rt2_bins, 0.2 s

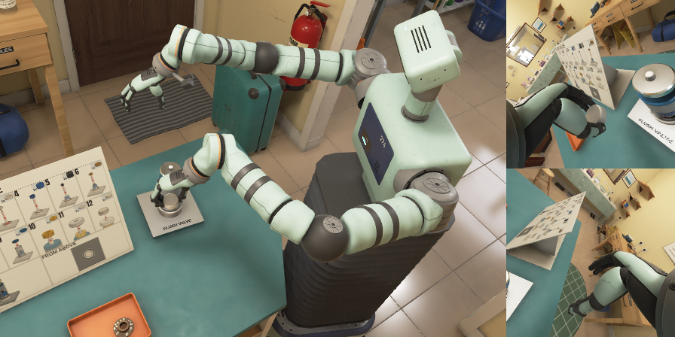R 683 -124 297, -1 0 -100, 100 4 -1, 68, tips 13 -1 105, 18 79 105, 4 80 105. L 626 99 204, 0 0 -100, -100 -8 0, 30, tips 13 -19 104, 18 -61 105, 3 -62 105. Base. Camera 667 737 1105, -21 -61 -76, -98 16 15

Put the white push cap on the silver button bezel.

0 135 113 134 128 128 128 40 128 128 128 128 128 128 128 128 128 127 96 145 128 127 117 206 128 128 128 128 128 128 128 128 128 128 128 128
